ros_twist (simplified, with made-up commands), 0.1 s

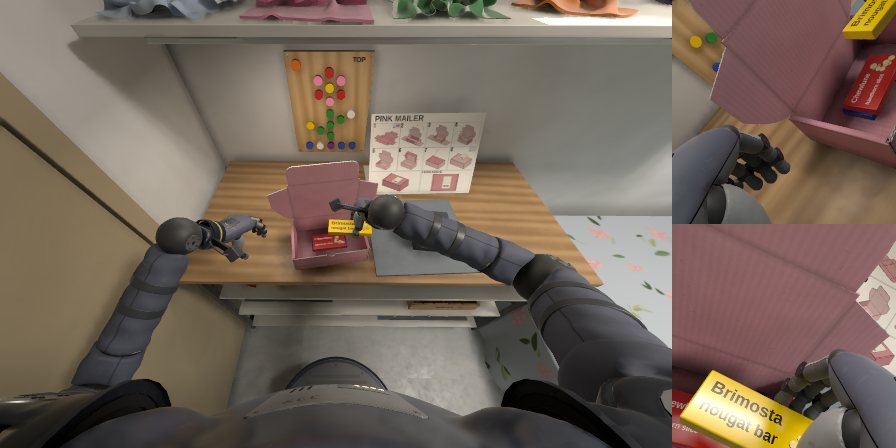R 530 -56 910, 1 20 -98, 100 -7 0, 44, tips 15 17 124, 21 76 126, 4 77 125, -12 77 121, -27 74 109. L 465 234 908, 6 -3 -100, -91 42 -7, 62, tips 15 -8 124, 21 -86 125, 4 -85 125, -13 -86 122, -27 -88 110. Base. Head 0 53. Camera 125 0 1449, 61 0 -80, 0 -100 0

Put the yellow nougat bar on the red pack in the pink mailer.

right_twist: {linear: {x: 0.027, y: 0.197, z: -0.067}, angular: {x: -0.01, y: 0.01, z: 0.63}}
right_gripper: {position: 0.030}
right_thumb: {thumb_x: 0.000, thumb_y: 0.000, thumb_z: 0.000}
right_index: {index_x: 0.000, index_y: 0.000, index_z: 0.000}
right_middle: {middle_x: 0.000, middle_y: 0.000, middle_z: 0.000}
right_ring: {ring_x: 0.000, ring_y: 0.000, ring_z: 0.000}
right_little: {little_x: 0.000, little_y: 0.000, little_z: 0.000}
left_twist: {linear: {x: 0.000, y: 0.000, z: 0.000}, angular: {x: 0.00, y: 0.00, z: 0.00}}
left_gripper: {position: 0.063}
left_thumb: {thumb_x: 0.000, thumb_y: 0.000, thumb_z: 0.000}
left_index: {index_x: 0.000, index_y: 0.000, index_z: 0.000}
left_middle: {middle_x: 0.000, middle_y: 0.000, middle_z: 0.000}
left_ring: {ring_x: 0.000, ring_y: 0.000, ring_z: 0.000}
left_little: {little_x: 0.000, little_y: 0.000, little_z: 0.000}
cmd_vel: {linear: {x: 0.000, y: 0.000}, angular: {z: 0.00}}
head: {pan: 0.00, tilt: 0.00}
